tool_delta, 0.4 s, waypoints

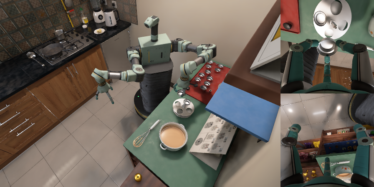R -322 882 708, 0 100 0, 98 0 18, 142, tips 0 -82 147, 71 41 147, -71 41 147. L 264 880 722, 0 100 1, 6 1 -100, 53, tips 0 35 146, 30 -17 146, -30 -17 146. Base. Camera 1069, -5 77 63, 100 6 0

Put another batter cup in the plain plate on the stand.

R500500500500500500500 L494508580499500499485t500491498i491505497m509506497
